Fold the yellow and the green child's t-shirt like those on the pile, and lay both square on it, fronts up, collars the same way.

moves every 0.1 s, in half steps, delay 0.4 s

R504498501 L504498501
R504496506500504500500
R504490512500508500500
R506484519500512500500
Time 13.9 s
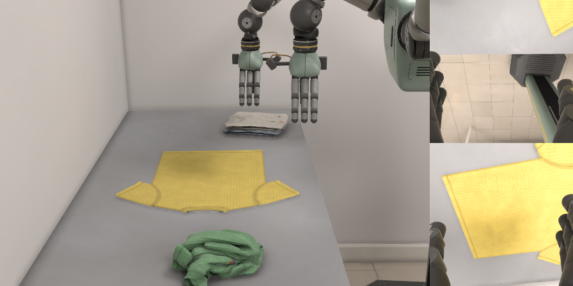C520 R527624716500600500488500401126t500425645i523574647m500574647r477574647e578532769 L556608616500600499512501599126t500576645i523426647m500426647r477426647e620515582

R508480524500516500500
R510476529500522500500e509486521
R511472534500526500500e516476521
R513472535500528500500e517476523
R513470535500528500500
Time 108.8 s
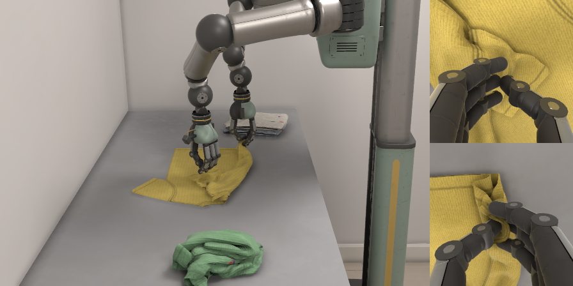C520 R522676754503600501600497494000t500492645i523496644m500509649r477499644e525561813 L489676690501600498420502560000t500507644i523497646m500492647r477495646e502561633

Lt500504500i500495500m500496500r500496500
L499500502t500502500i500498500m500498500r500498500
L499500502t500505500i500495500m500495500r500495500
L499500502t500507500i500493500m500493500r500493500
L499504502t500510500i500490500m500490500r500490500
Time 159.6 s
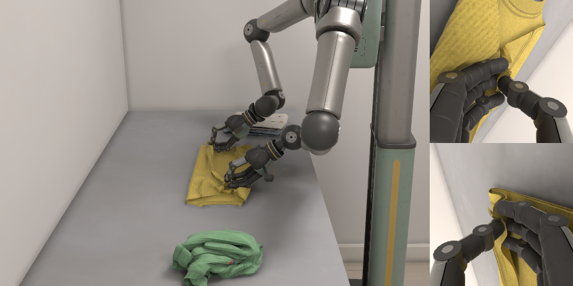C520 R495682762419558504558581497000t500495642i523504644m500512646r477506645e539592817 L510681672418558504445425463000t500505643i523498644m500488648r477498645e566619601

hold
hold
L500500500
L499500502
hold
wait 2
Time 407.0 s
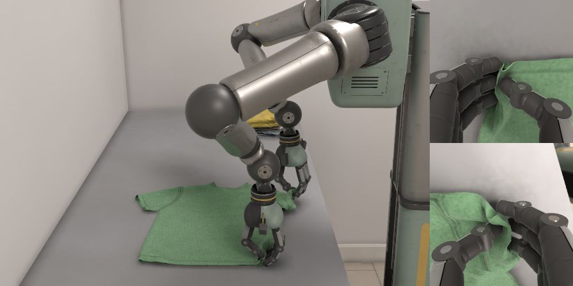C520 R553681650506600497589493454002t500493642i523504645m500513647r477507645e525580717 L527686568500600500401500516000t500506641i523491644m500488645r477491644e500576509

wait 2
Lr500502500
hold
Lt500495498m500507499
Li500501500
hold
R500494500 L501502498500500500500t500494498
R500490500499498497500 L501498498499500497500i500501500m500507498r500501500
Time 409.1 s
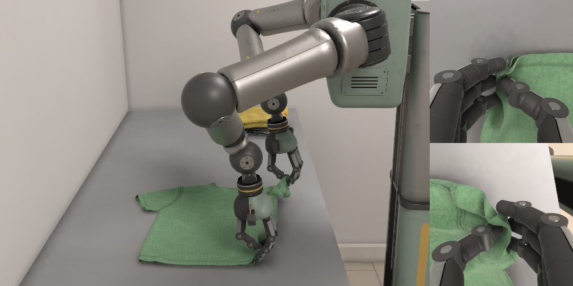C520 R547670651517598493592481466002t500493642i523504645m500513647r477506644e526568723 L524679568515599498402515516000t500505642i523496644m500488646r477496644e498569509

R462486505495490492500 L482488502500500489500
R459490506496490492500e491478495 L482490502498500489500i500501500
R459492506496492492500 L482490504498500489500
R459494506496492492500 L482492504498500489500
R457498505496490492500 L480496501500500489500
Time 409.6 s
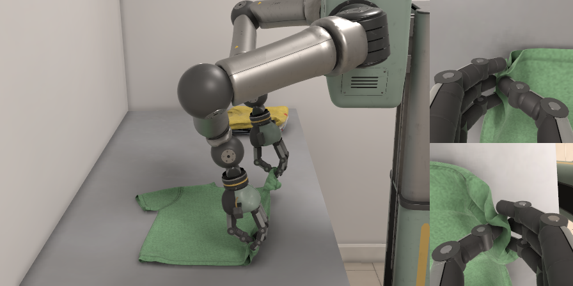C520 R538664653526596491593473475002t500493642i523504644m500513647r477506645e526562724 L519675569525597497405525516000t500505642i523496644m500488647r477496644e497566510

R457500505496490492500 L482498502500500489500r500501500
R457504505496490492500 L482498502498500489500
R457506505496490492500 L482500504498500489500t500493497
R459510506496492492500 L482502504500500489500
R462512505496492492500i500499500 L484504503500500489500
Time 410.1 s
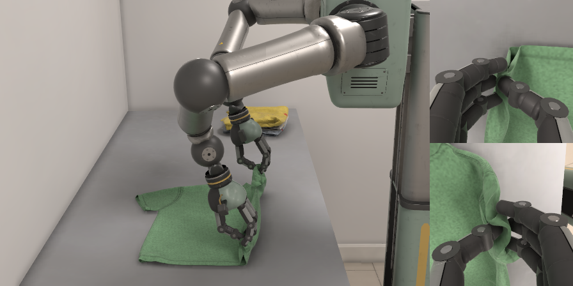C520 R526663655534594490592465485002t500493642i523504644m500513647r477506645e523559721 L514674570536593496408536515000t500505642i523497644m500488647r477496644e495565513

R466514505496490492500 L484506503497500490500m500510497
R466516505496490492500 L485508501497500490500
R469520503496492494500m500490497 L487508501500500489500
R473522505496492494500t500507497 L489510502500500489500i500501500
R477524504496490492500 L491512501498500489500
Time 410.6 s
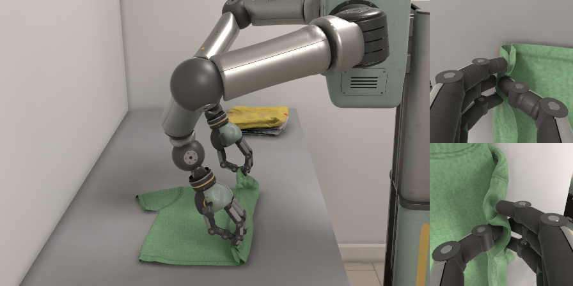C520 R514666656542590490590457494002t500493642i523504645m500513647r477506645e518560714 L509674571546589494412546515000t500505642i523497644m500488647r477497644e493566519

R480526503496490492500i500499499r500498499 L493514502498500489500t500493497
R482526502496490492500 L493516502498500489500r500501500
R487526501498492493500 L493514502499500491500
R491524501498492495500 L497514501499500491500m500511497
R496522500498492495500 L500512500498500493500t500492497
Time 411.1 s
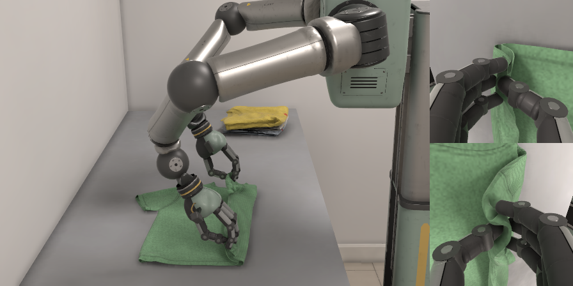C520 R507672657550586491587450504002t500494642i523503645m500513648r477506645e512564705 L505677571555583493418556514000t500505643i523498644m500488647r477497644e491570527

R500516500497494497500 L502508501500500496500t500492496m500511496
R500512500499496497500 L502506501500500496500i500501500r500501500
R502506501 L503504499
hold
Lm500512496
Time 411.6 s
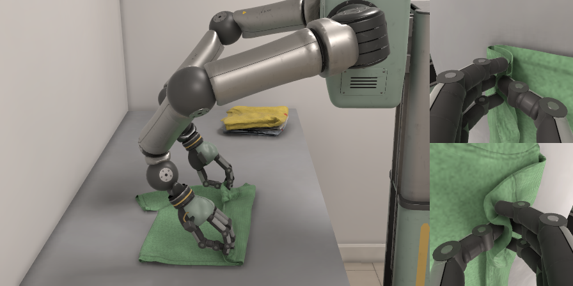C520 R503679658556583492583445512002t500494642i523502644m500513648r477505644e509569695 L504681572562578492423562513000t500505643i523498644m500488648r477498644e491573534

hold
Lt500491496
hold
R502500501498500499500
Li500501500r500501500
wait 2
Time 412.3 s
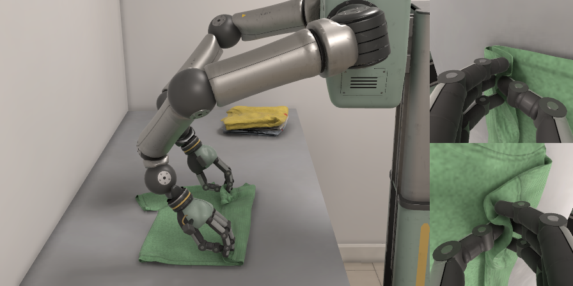C520 R503680658557582493582444513002t500494642i523502644m500513648r477505644e509570694 L504682571563577492424564513000t500504643i523499644m500488648r477499644e491574535

hold
Rt500506498 L502498501t500492496
R504496500t500501500i500503502m500493498r500501501 Lt500496498i500498501m500510497r500498501
Rt500495502i500508503m500497499r500506502 L500496500t500505501i500491502m500503498r500491502
R504496500t500493503i500509503m500498499 L500494500i500493502m500504498r500493502
R506496500t500490502i500510501m500502498r500508501 Lt500509501i500492501m500501498r500492501
R506496500t500494502i500503501m500499499r500502501 L500496500t500506502i500497501m500502499r500497501
R504496500t500494501i500504500m500503500r500504501 L500496500t500507501i500495501m500497500r500495501
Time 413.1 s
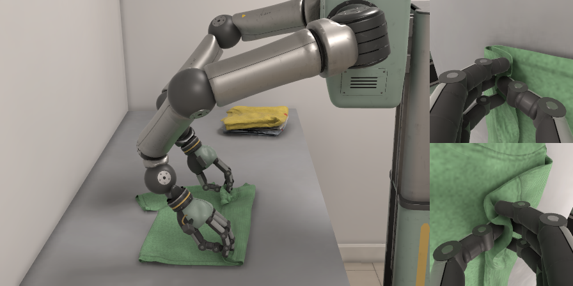C520 R503680658557582492582444514002t500493643i523504645m500513648r477506645e509570694 L503682572563577492424564513000t500505643i523498645m500488648r477498645e491574535

R504496500t500498500i500502500m500501500r500502500 L500494500t500503500i500497500m500498500r500497500
R506496500t500496500i500505500m500505501r500505500 Lt500504500i500495500m500495500r500495500
Rt500500499i500501500m500501500r500501500 L500496500t500501500i500499500m500499500r500499500
R504496500t500497500i500504500m500504500r500504500 L500496500t500503500i500496500m500496500r500496500
Rt500494500i500506500m500506500r500506500 Lt500506500i500493500m500493500r500493500
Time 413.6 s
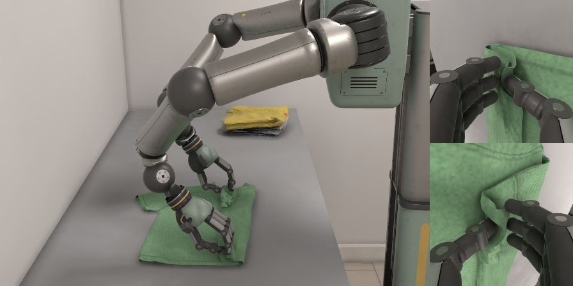C520 R504679658557582492582444514012t500484645i523513647m500514646r477514647e509569695 L503681572563577492424564513007t500514645i523489647m500489646r477489647e490574535

Rt500492500i500508500m500508500r500508500 L503496499t500509500i500490500m500490500r500490500
Lt500508500
Ri500503500r500503500
hold
hold
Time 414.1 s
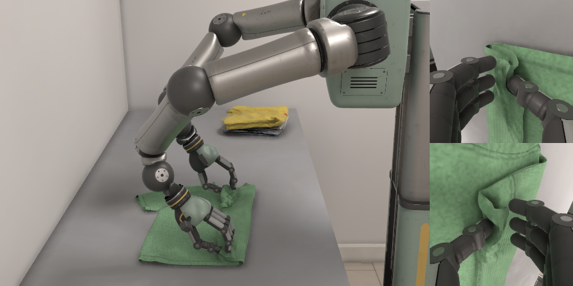C520 R505679658557582492582444514023t500479645i523520647m500519647r477520647e509569696 L502681572563577492424564513019t500519645i523482647m500482646r477482646e490573535

R497492501501500503500 L497494501501500503500t500501500
R493482502502498507500t500499500i500501500m500501500r500501500e494480500 L493488502502500505500t500501500i500499500m500499500r500499500
R487476501501496509500 L487480501502500507500t500501500
R478472501500496511500t500499500i500501500 L482476502500500511500t500501500i500499500m500499500r500499500
R471468502500496513500t500499500i500501500m500501500r500501500 L478472502501500513500t500502500i500499500m500499500r500499500e495468490
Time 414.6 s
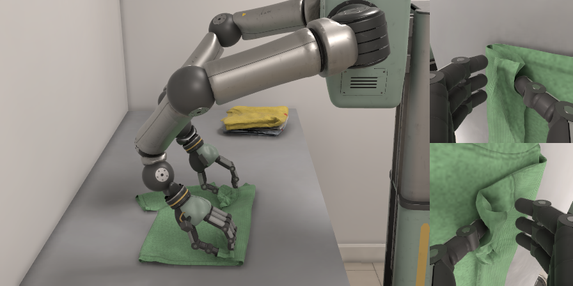C520 R504678658556582492582445514032t500474645i523524647m500524647r477524647e509568696 L502680572563577492424563513031t500525645i523476647m500476647r477476647e490573535

R464466506500496513500t500499500 L473470503503498516500i500499500m500499500r500499500
R459466506501494513500t500498500i500502500m500502500r500502500 L469470503502498518500i500498500m500498500r500498500
R458470504501494515500t500499500i500501500m500501500r500501500 L469472503501500515500
R456476503499494515500t500498500i500502500m500502500r500502500 L467474503501500515500t500502500i500498500m500498500r500498500
R456480505499494515500t500499500m500501500 L466476505503500516500t500501500m500499500r500499500
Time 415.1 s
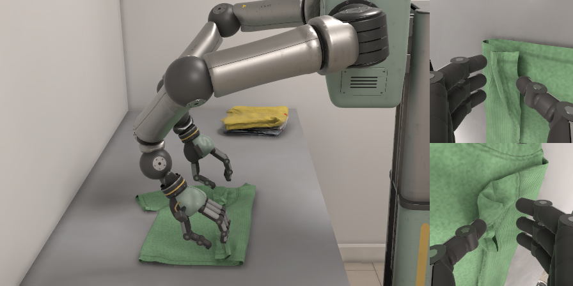C520 R497671659548588495587453517034t500473645i523525647m500525647r477525647e509560698 L496674572554584494417555513034t500527645i523475647m500475647r477475647e490565530

R454482504501494515500t500498500i500502500m500502500r500502500 L466480505503500516500t500502500i500498500m500499500r500498500
R451484505501494515500t500499500i500501500m500501500r500501500 L464482504500498517500i500499500r500499500
R451488505499494515500t500498500i500502500m500502500r500502500 L463486503500498517500t500502500i500499500m500498500r500498500
R453494506499496515500t500499500i500501500m500501500r500501500 L462488505503500516500m500499500r500499500
R451496505501496515500t500498500i500502500m500502500r500502500 L462490505503500516500t500502500i500498500m500498500r500498500
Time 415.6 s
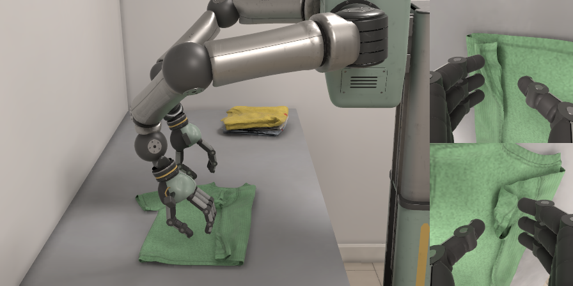C520 R484665660536593498591466522038t500471645i523527647m500527647r477527647e508554698 L486668574541591495410541514038t500529645i523473647m500473647r477473647e490559527

R452498503501494515500t500499500i500501500m500501500r500501500 L462494505502500518500i500499500m500499500r500499500
R452500503501494515500t500498500i500502500m500502500r500502500 L460496504502498518500t500502500i500498500m500498500r500498500
R451504505501494515500i500501500m500501500r500501500 L461498502501498515500r500499500
R451508505499494515500t500498500i500502500m500502500r500502500 L463502503501500515500t500502500i500498500m500498500r500498500
R452510503499494515500i500501500m500501500r500501500 L464506506502500518500t500501500m500499500r500499500
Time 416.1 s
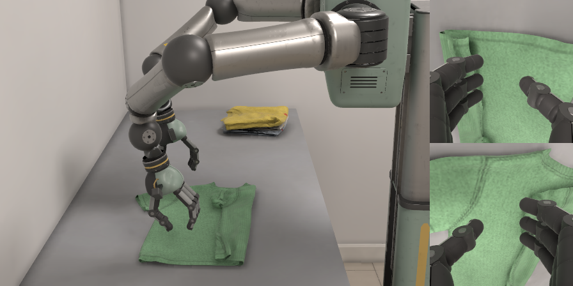C520 R469663661523597499594478526042t500470645i523529647m500529647r477529647e507552695 L474665575526596497405526514042t500531645i523471647m500471647r477471647e490556525

R454512504501496515500t500498500i500502500m500502500r500502500 L462510505502500518500t500502500i500498500m500498500r500498500
R456516503501496515500t500499500i500501500m500501500r500501500 L464512504503500516500t500501500i500499500m500499500r500499500
R463518503500494513500t500498500i500502500m500502500r500502500 L470512501501500513500t500502500i500498500m500498500r500498500
R469514503500496511500i500501500m500501500r500501500 L474512501501498513500i500499500r500499500
R475512504498496510500t500498500m500501500 L482510504500498511500i500499500r500499500
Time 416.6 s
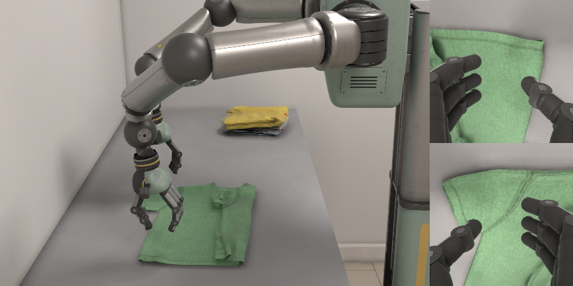C520 R455666663510600500595491531046t500468645i523531647m500531647r477531647e506554691 L463667576511599499402511514046t500533645i523469647m500469647r477469647e490556525

R484510503499498508500 L489506502502500507500
L496502500500500504500
hold
R503498499
hold
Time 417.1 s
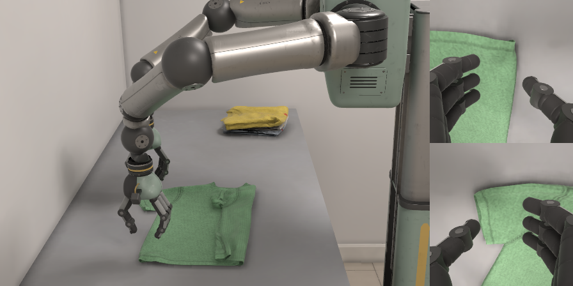C520 R446670664500600500594500535049t500466645i523532647m500532647r477532647e505557689 L456670577501600500401501513049t500534645i523468647m500467647r477468647e490557526

R504498500t500499500i500501500m500501500r500501500 L502498501
R511494500499500502500
R520490497500502504500
R531486497500504506500t500499500i500502500m500502500r500502500
R540484496500506506500m500501500
R545482493499506508500t500498500i500503500m500502500r500503500
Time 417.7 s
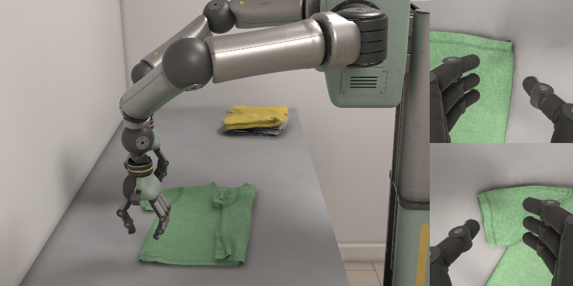C520 R446670664500600500594500535050t500465645i523533647m500533647r477533647e506557690 L455670577501600500401501513049t500534645i523468647m500467647r477467647e490558525

R552480492498508510500i500501500m500501500r500501500
R555480491498508510500t500497500i500503500m500503500r500503500
R555482491498508510500t500498500i500501500m500501500r500501500
R556484493500508511500t500497500i500503500m500503500r500503500
R557486491500508511500t500499500i500501500m500501500r500501500
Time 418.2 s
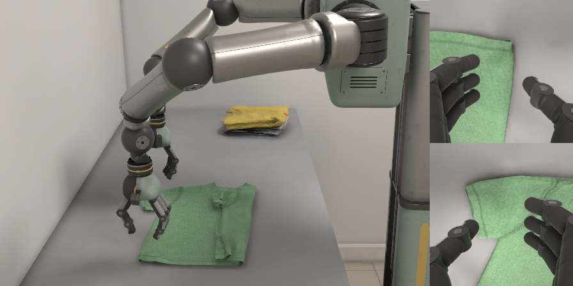C520 R455666662493600500595507530053t500464645i523535647m500534647r477535647e510552702 L455670577501600500401501513049t500534645i523468647m500467647r477467647e490558525

R557486491499508508500t500496500i500503500m500504500r500503500
R557488491499508508500t500498500i500501500m500502500r500501500
R557492491498508510500t500496500i500504500m500504500r500504500
R559494492498506510500t500499500i500501500m500501500r500501500
R558496494500508511500t500496500i500504500m500503500r500504500
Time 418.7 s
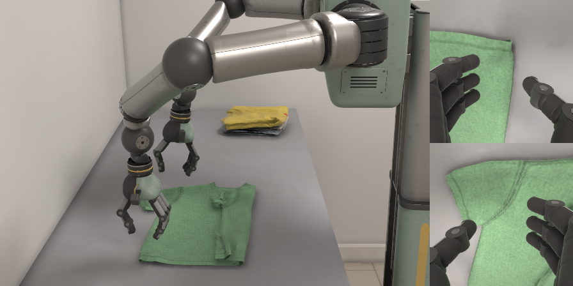C520 R470662660482598501596517523058t500462645i523537647m500537647r477537647e516550713 L455670577501600500401501513049t500534645i523468647m500467647r477467647e490558526

R558500494500508511500t500498500i500502500m500501500r500502500e503502503
R559504492498508510500t500496500i500504500m500504500r500504500
R556508493500508511500t500498500i500501500m500502500r500501500
R556514493501508509500t500496500i500503500m500504500r500503500
R553522494499508508500t500498500i500502500m500502500r500502500
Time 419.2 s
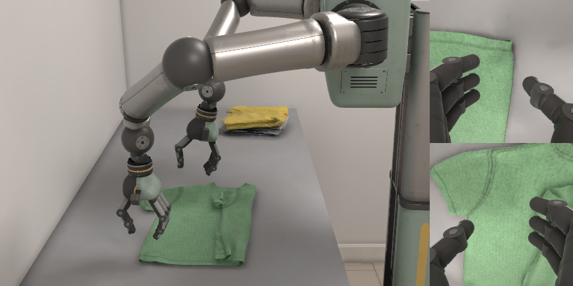C520 R485661657473596502595527515065t500458645i523541647m500540647r477541647e519551717 L455670577501600500401501513049t500534645i523468647m500467647r477467647e490558526

R546530496498508510500t500497500i500504500m500503500r500504500
R536536494500508511500i500502500r500502500e497554490
R523540496501506509500t500497500i500503500m500503500r500503500e502554490
R511538498499506508500m500502500e503540497
R504530501500504506500t500498500m500502500e507532503 Le498496510
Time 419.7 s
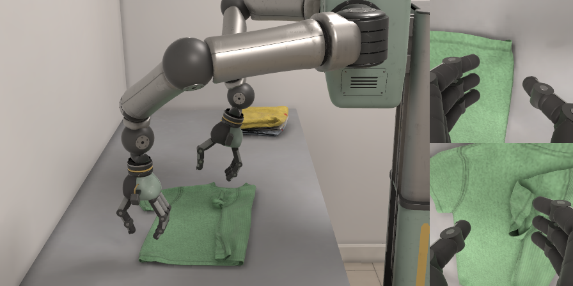C520 R499665656464593503593536508072t500455645i523544647m500544647r477544647e518558716 L455670577501600500401501513049t500534645i523468647m500467647r477467647e490558526

R500522500500502504500e512530509
R492510499499502504500e515520512
R487502500e511508511
R479498499e504498506
R473500498e500496500
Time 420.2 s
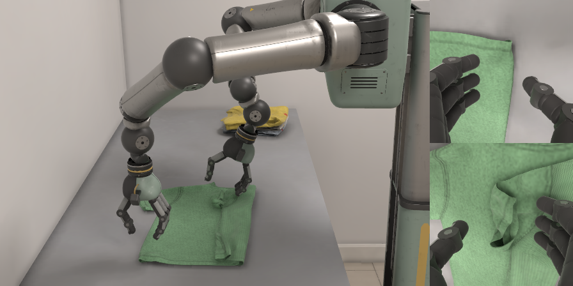C520 R503675655457590506590543503078t500452645i523547647m500547647r477547647e520569715 L455670577501600500401501513049t500534645i523468647m500467647r477467647e490557526

R471500498
R469500497
R468498499
R468498499
R468500499
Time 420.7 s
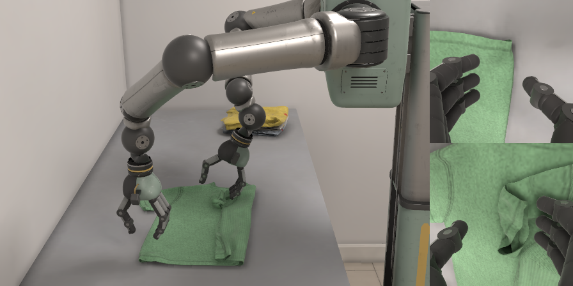C520 R497676655456590506590543502078t500451645i523547647m500547647r477547647e521570716 L455670577501600500401501513049t500534645i523468647m500467647r477467647e490557526

R468500499
R469500497
R469500497
R468500499
R468498499
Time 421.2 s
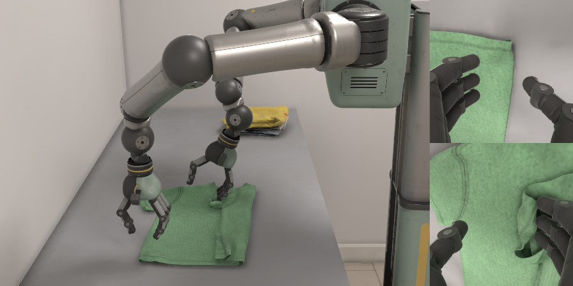C520 R488676655457590505590543502078t500451645i523547647m500547647r477547647e520569715 L455670577501600500401501513049t500534645i523468647m500467647r477467647e490557526

R470498500
R472500500
R479500499
R485500499
R492498499
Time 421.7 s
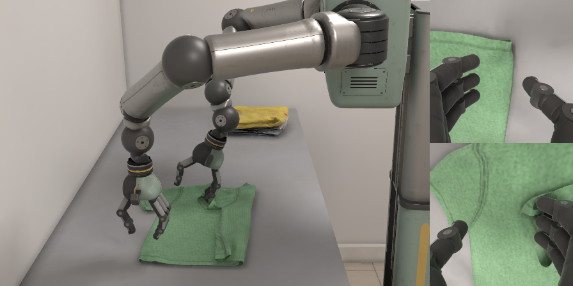C520 R479677655457590505590543502078t500451645i523547647m500547647r477547647e519568714 L455670577501600500401501513049t500534645i523468647m500467647r477467647e490557526

hold
hold
hold
R498492499501498498500t500501500m500499500
R491486501502496494500t500503500i500499500r500499500e491482495
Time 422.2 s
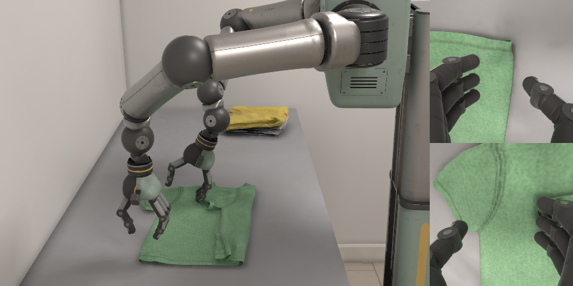C520 R474677655457590506590543502078t500451645i523547647m500547647r477547647e518568713 L455670577501600500401501513049t500534645i523468647m500467647r477467647e490557526

R482480502502492490500t500508500i500497500m500497500r500497500
R476478502500490487500t500503500i500498500r500498500
R471476504501490485500t500503500i500496500m500495500r500496500
R467478507501488485500t500503500i500496500m500495500r500496500
R465484508502488484500t500504500i500496500m500495500r500496500
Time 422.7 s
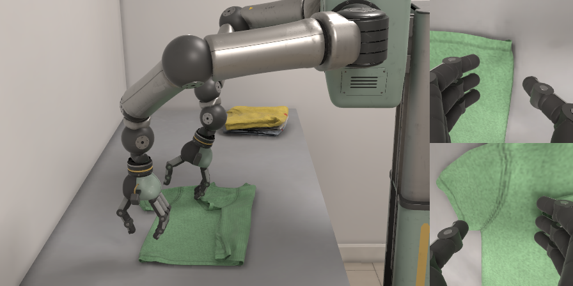C520 R472675655460592505592539506075t500454645i523546647m500546647r477546647e517565712 L455670577501600500401501513049t500534645i523468647m500467647r477467647e490557526

R463488508502488484500t500504500i500495500m500495500r500495500
R462492509501488485500t500505500i500495500m500495500r500495500
R464496512499488485500t500505500i500495500m500495500r500495500
R464500512499490485500t500505500i500495500m500495500r500495500
R464502512501490485500t500505500i500495500m500495500r500495500
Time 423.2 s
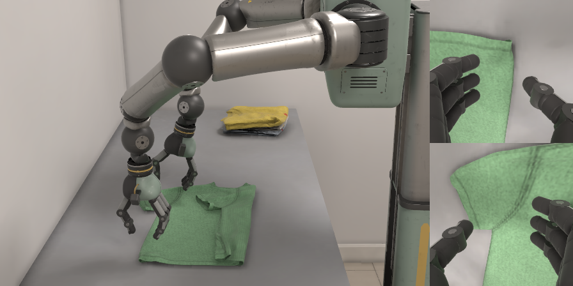C520 R462670657474597502595525516063t500459645i523541647m500540647r477541647e514560709 L455670577501600500401501513049t500534645i523468647m500467647r477467647e490557526

R464508512502488484500t500505500i500495500m500495500r500494500
R464510512502488484500t500502499i500499499m500499499r500498499
R469514510501488485500t500507499i500496499m500496499r500496499
R473516509502490488500t500503500i500497500m500497500r500497500
R480514508502492490500t500504500i500495500m500496500r500495500
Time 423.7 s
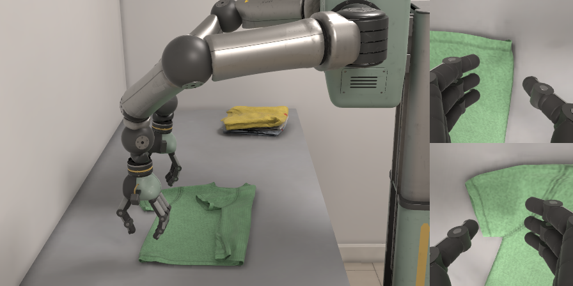C520 R452671660489599500596511527050t500465645i523534647m500533647r477533647e510560700 L455670577501600500401501513049t500534645i523468647m500467647r477467647e490557526

R486510503500494494500i500496500m500496500
Rt500504500i500499500m500499500r500499500
R501500503t500501500i500499500m500499500r500499500
R502498501500500500500t500502500i500499500m500499500r500498500
R502498501t500506498i500496499m500496499r500496499
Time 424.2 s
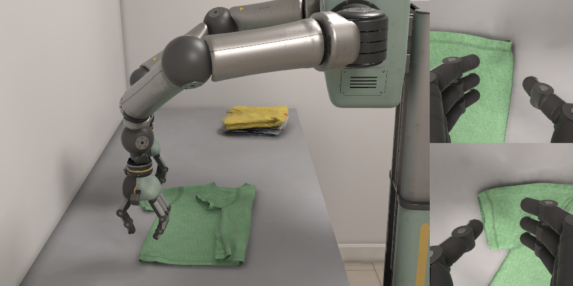C520 R445675662500600500594500535040t500470645i523528646m500528646r477528647e505564686 L455670577501600500401501513049t500534645i523468647m500467647r477467647e490557526

Rt500500501i500499500m500499500r500499500
hold
Rt500497501
hold
R506496502r500501500
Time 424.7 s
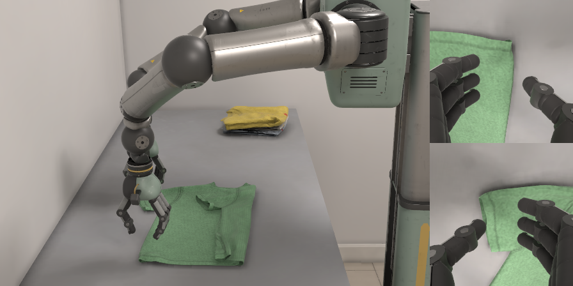C520 R445676662501600500594499535034t500474644i523526646m500525646r477525646e505565685 L455670577501600500401501513049t500534645i523468647m500467647r477467647e490557526

hold
R504498501
hold
hold
R504500500 L503504499
R504504500 L505508498t500499500i500501500m500501500r500501500
